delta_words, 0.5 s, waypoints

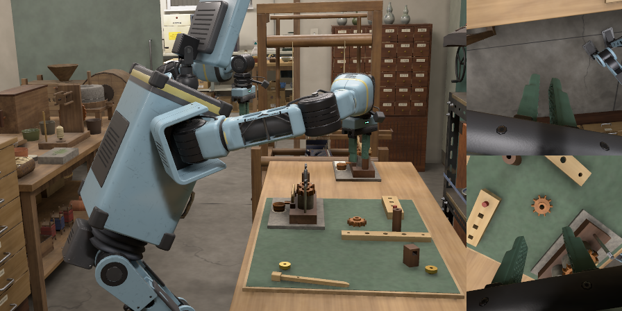R 366 440 1744, 0 100 0, -76 0 -65, 46. L 31 407 2236, 0 100 0, -46 0 -89, 14. Base. Camera 671, -1 24 97, 100 3 0

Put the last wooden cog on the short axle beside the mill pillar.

R away 1 L down 1 away 1 tipaway 0 B496483536
